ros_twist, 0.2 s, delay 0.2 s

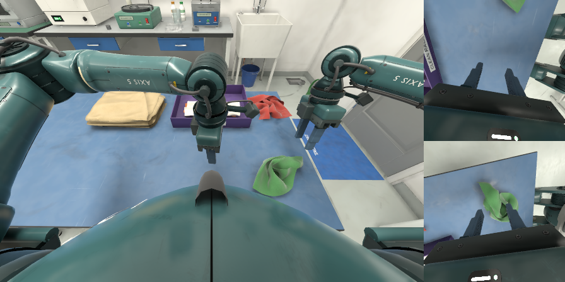R 375 -282 134, -28 0 -96, -96 -1 28, 50. L 329 -5 144, 0 -5 -100, -99 15 0, 50. Base. Head 0 52. Camera 105 0 469, 62 0 -78, 0 -100 0

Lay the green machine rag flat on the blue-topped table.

right_twist: {linear: {x: 0.063, y: -0.066, z: -0.068}, angular: {x: -0.02, y: 0.57, z: -0.01}}
right_gripper: {position: 0.050}
left_twist: {linear: {x: -0.001, y: 0.000, z: 0.002}, angular: {x: 0.00, y: 0.00, z: 0.00}}
left_gripper: {position: 0.050}
cmd_vel: {linear: {x: 0.000, y: 0.000}, angular: {z: 0.00}}
head: {pan: 0.00, tilt: 0.00}
